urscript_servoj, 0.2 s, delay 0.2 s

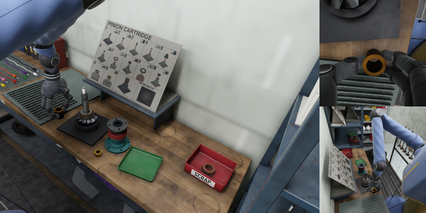R joints 119 -8 -112 123 -53 11 2, 432 209 56, 0 0 -100, -80 -60 0, 27, tips 0 -25 176, 15 25 178, -15 24 178. Torso joints 672. Base. Camera 528 -716 744, 33 74 -59, 94 -33 11
servoj([2.0797, -0.1434, -1.9578, 2.1431, -0.9273, 0.1929, 0.0405])
rq_move(210)
set_thumb([0.000, -0.025, 0.176])
set_index([0.015, 0.025, 0.178])
set_middle([-0.015, 0.024, 0.178])
set_torso([0.672])
set_base([0.000, 0.000, 0.0000])

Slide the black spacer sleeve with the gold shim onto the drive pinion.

servoj([2.1701, -0.0759, -1.8387, 2.1531, -0.9829, 0.3315, 0.2955])
rq_move(235)
set_thumb([0.000, -0.013, 0.172])
set_index([0.015, 0.015, 0.175])
set_middle([-0.015, 0.013, 0.175])
set_base([0.000, 0.000, 0.0003])
